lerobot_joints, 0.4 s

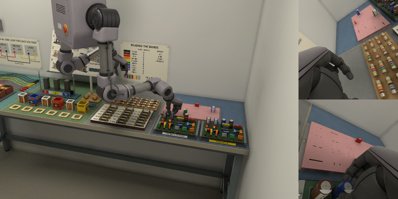R joints -6 1 98 11 -53 -13, 448 -249 44, 3 3 -100, 98 19 4, 19, tips 15 29 123, 22 64 125, 5 63 125, -12 43 56, -28 40 51. L joints -13 2 128 22 -83 -31, 371 216 157, 0 0 -100, -82 57 0, 22, tips 15 -21 124, 23 -72 125, 5 -44 74, -11 -40 66, -27 -38 59. Torso joints 607. Base. Camera -572 -1412 844, 53 73 -42, 82 -58 3
{"right_j1.pos": -6.3, "right_j2.pos": 0.8, "right_j3.pos": 97.7, "right_j4.pos": 10.8, "right_j5.pos": -53.3, "right_j6.pos": -13.3, "right_grip.pos": 20, "right_thumb_x.pos": 14.6, "right_thumb_y.pos": 29.5, "right_thumb_z.pos": 123.3, "right_index_x.pos": 22.0, "right_index_y.pos": 64.4, "right_index_z.pos": 125.1, "right_middle_x.pos": 5.0, "right_middle_y.pos": 63.4, "right_middle_z.pos": 124.6, "right_ring_x.pos": -11.8, "right_ring_y.pos": 43.0, "right_ring_z.pos": 55.5, "right_little_x.pos": -27.8, "right_little_y.pos": 40.2, "right_little_z.pos": 51.1, "left_j1.pos": -13.4, "left_j2.pos": 1.9, "left_j3.pos": 127.7, "left_j4.pos": 21.6, "left_j5.pos": -82.7, "left_j6.pos": -30.6, "left_grip.pos": 23, "left_thumb_x.pos": 14.7, "left_thumb_y.pos": -21.0, "left_thumb_z.pos": 124.1, "left_index_x.pos": 22.7, "left_index_y.pos": -71.6, "left_index_z.pos": 125.5, "left_middle_x.pos": 5.0, "left_middle_y.pos": -43.7, "left_middle_z.pos": 74.0, "left_ring_x.pos": -11.3, "left_ring_y.pos": -40.1, "left_ring_z.pos": 66.1, "left_little_x.pos": -27.1, "left_little_y.pos": -37.7, "left_little_z.pos": 59.0, "t1.pos": 607.2, "forward.pos": 0.0, "left.pos": 0.0, "turn_left.pos": 0.0}

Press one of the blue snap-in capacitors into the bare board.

{"right_j1.pos": -6.3, "right_j2.pos": 0.8, "right_j3.pos": 97.4, "right_j4.pos": 10.9, "right_j5.pos": -53.1, "right_j6.pos": -13.4, "right_grip.pos": 39, "right_thumb_x.pos": 14.6, "right_thumb_y.pos": 19.9, "right_thumb_z.pos": 124.0, "right_index_x.pos": 23.2, "right_index_y.pos": 73.8, "right_index_z.pos": 125.1, "right_middle_x.pos": 5.0, "right_middle_y.pos": 73.9, "right_middle_z.pos": 124.7, "right_ring_x.pos": -11.8, "right_ring_y.pos": 41.0, "right_ring_z.pos": 61.5, "right_little_x.pos": -27.8, "right_little_y.pos": 39.2, "right_little_z.pos": 55.1, "left_j1.pos": -13.5, "left_j2.pos": 1.9, "left_j3.pos": 127.6, "left_j4.pos": 21.6, "left_j5.pos": -82.6, "left_j6.pos": -30.7, "left_grip.pos": 23, "left_thumb_x.pos": 14.8, "left_thumb_y.pos": -20.4, "left_thumb_z.pos": 124.1, "left_index_x.pos": 22.1, "left_index_y.pos": -71.0, "left_index_z.pos": 125.4, "left_middle_x.pos": 5.0, "left_middle_y.pos": -43.8, "left_middle_z.pos": 73.5, "left_ring_x.pos": -11.3, "left_ring_y.pos": -40.1, "left_ring_z.pos": 66.2, "left_little_x.pos": -27.1, "left_little_y.pos": -37.8, "left_little_z.pos": 58.8, "t1.pos": 607.4, "forward.pos": 0.1, "left.pos": -0.1, "turn_left.pos": 0.0}
